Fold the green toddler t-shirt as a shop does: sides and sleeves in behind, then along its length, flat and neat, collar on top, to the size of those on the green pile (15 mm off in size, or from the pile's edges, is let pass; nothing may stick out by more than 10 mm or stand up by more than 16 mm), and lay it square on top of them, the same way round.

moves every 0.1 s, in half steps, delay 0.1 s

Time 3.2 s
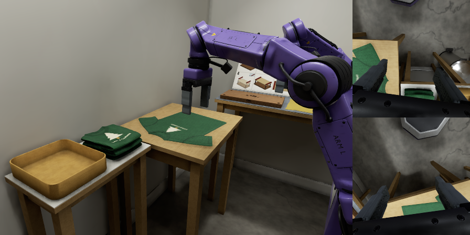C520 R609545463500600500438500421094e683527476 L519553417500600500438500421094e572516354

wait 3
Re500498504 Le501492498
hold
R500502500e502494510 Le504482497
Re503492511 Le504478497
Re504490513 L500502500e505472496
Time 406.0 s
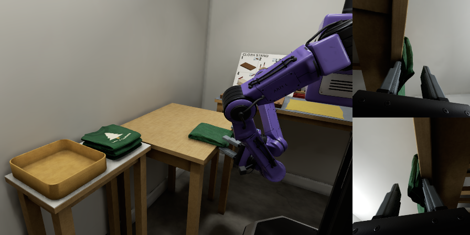C520 R568602487406482528483598509046e615544521 L553602458425482564517402491042e549544404

R500504500500500500497 L500504500
R500504500 L499504502500500500497
R498504499500500500497 L499506502
R497504501 L499506502500500500497
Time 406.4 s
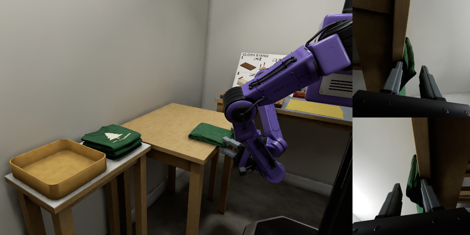C520 R568602487406481528483598509040e615544520 L553602458426481564517402491036e550544404

R499504502500500500497
R499506502 L500504500500500500497
R500506500500500500497 L500504500
L500506500500500500497
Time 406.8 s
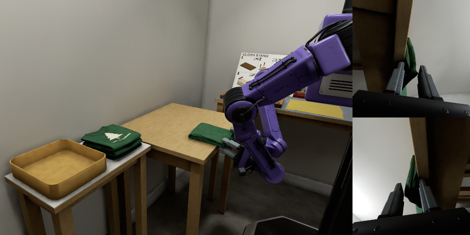C520 R568603487406481528483598509034e615544520 L553603458426481564517402491030e550545404

R500504500500500500497
R499504502 L500504500500500500497
R499506502500500500497 L500504500
L500504500500500500497
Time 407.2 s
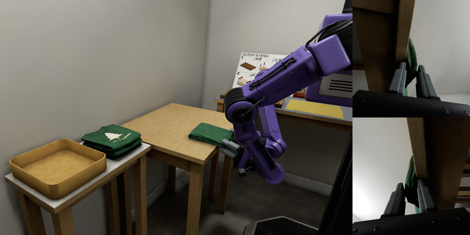C520 R568604487406481527483598509028e615545519 L553604458426481564517402491024e551545404

R500504500500500500497 L497506501
R500504500 L497504501500500500497
R500504500500500500497 L499504502
R500506500 L500504500500500500497
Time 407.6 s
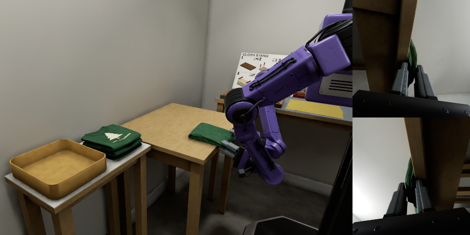C520 R568604488406481527483598509022e615545519 L553605459426481564517402491018e551545405

R500504500500500500497 L500504500
R500504500 L500504500500500500497
R499504502500500500497 L499504502
L500504500500500500497
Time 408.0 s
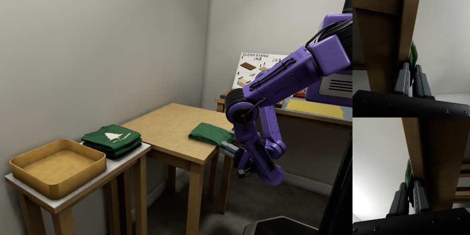C520 R568605488406481527483598509016e615545518 L553605459426481564517402491013e551546405

R500502500500500500497 L500502500
L500500500498500499497
R500500500500500500497
hold
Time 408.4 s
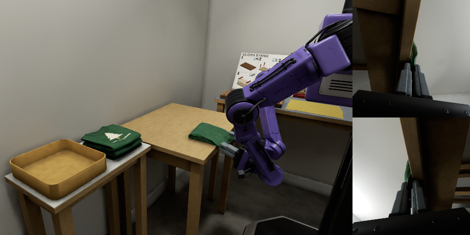C520 R568606488406481527483598509010e615546518 L553606459426481564517402491008e552546405

L500500500500500500500
hold
hold
R500494500497500496497 L500496500499500497497
R500490500495500493504 L500490500497500492504
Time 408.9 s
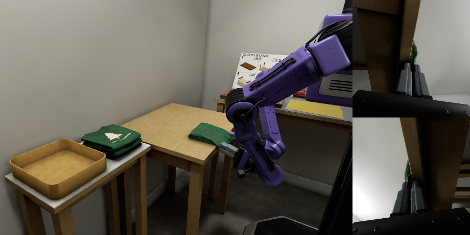C520 R568606488406481527483598509008e615546518 L553606459426481564517402491008e552546405

R500482500493500487500 L500482500493500487500
R500476500491500482500 L500476500491500482500
R497470501490500477500 L497470501490500477500
R497464501487500473500 L497464501487500473500
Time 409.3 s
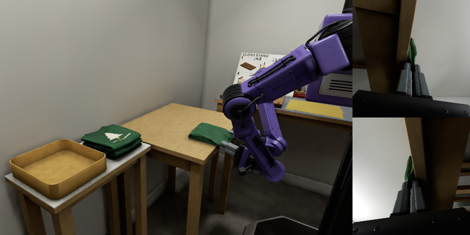C520 R568604488405488528489599506007e613542520 L553604459425488565511401494007e549542406

R497462501486500470500 L497462501486500470500
R499460502485500468500 L499460502484500469500
R499460502485500468500 L500460500484500469500
R499460502485500468500 L498460499484500469500
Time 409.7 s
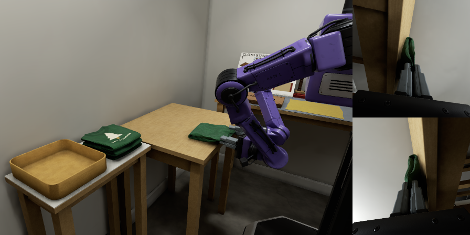C520 R567598488404505528504600498007e607530524 L552598459424504565496400501007e543530410

R496460503484500469500 L496460500484500469500e481394537
R494460503486502470500 L494460503484498469500
R491460504486500470500 L491460504484498469500
R490460506485500468500 L488460505484498469500
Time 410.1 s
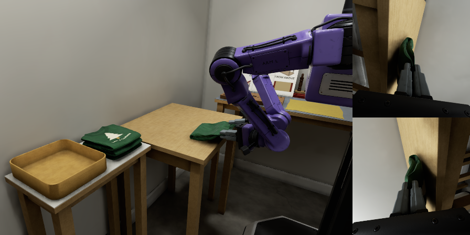C520 R567592488406523527521597490007e602515525 L552592459427522564479403510007e539515415

R487460507485500468500 L488460505485500468500
R487460507485500468500 L486460506483500467500
R487460507485500468500 L487460507483500467500
R486460509485500468500 L486460509483500468500
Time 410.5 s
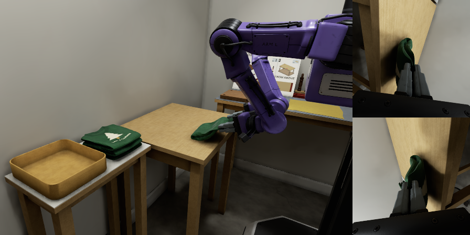C520 R565585489412541524537591482007e600496525 L550585460432540561463409518007e540495419

R484460510485500468500 L485460508484500469500
R482460509485500468500 L482462509484500469500
R481460510485500468500 L482462509485500468500
R479460510483500468500 L481462510483500467500
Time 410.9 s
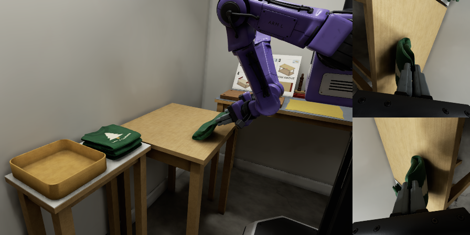C520 R562579491420557520552582475007e604478526 L547579462439556557449418525007e543475417

R478460511483500468500 L480460512483500467500
R478460511483500468500 L479460514483500467500
R478460511485500468500 L479458514485500468500
R477458510485500468500 L478458511485500468500
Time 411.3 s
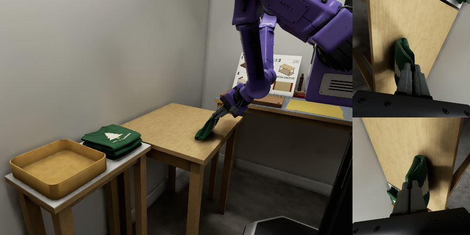C520 R559573493431571515565569468007e612464528 L544573464450570551436431532007e549458409

R477458510483500467500 L478458511485498468500
R475458510483498468500 L478460511485498468500
R478462509485498472500e527430417 L480464512488498471500
R482468509488498476500e516440403 L485468512490498475500
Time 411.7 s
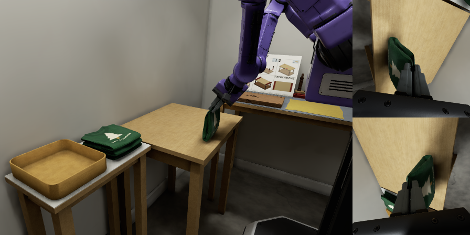C520 R555567495445583509576554463007e619452523 L540567465463581544425445537007e557447404

R487474507490500479500e510450397 L486472509491498478500
R480470503490500484500e510472449 L487472507492500480500
R479464502489500483500e519510555 L487468507491500478500
R479460505488498480500e525540626 L488462510488498476500
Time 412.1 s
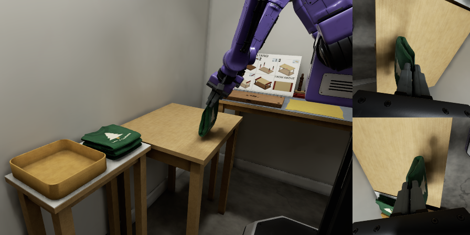C520 R553562496456590503582542461007e622443509 L538562467473588539419457539007e568440408

R491458509486498475500e528552638 L492456512488498476500
R496454512486498475500 L494450512488498476500
R499450511488498476500 L498448508490498477500
R497446505490496477500 L498446504491498478500e549498523
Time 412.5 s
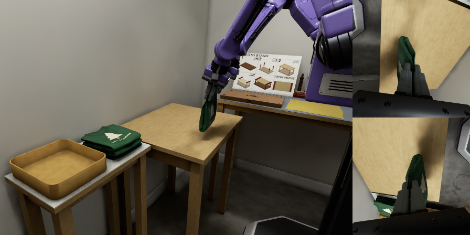C520 R550556498466594497586530459007e626449527 L536556469484593534414470541007e582438416

R500444504489496478500 L500444504490498479500e529496508
R501444507489498478500 L501446507490498479500e514494498
R503448508490498481500 L504448509490498481500e509496496
R505454507491498482500 L505454507491498482500e508498497
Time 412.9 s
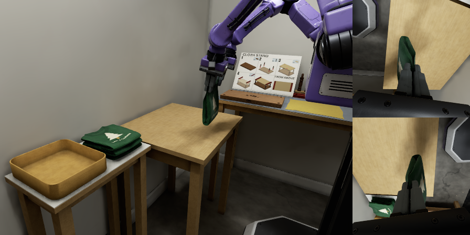C520 R550547499477597491589517459007e629453535 L536547470495596529411482542007e589437419

R505462503494498486500 L505462503494498486500
R504470502 L504470502497500489500
R502482501497500494500
hold
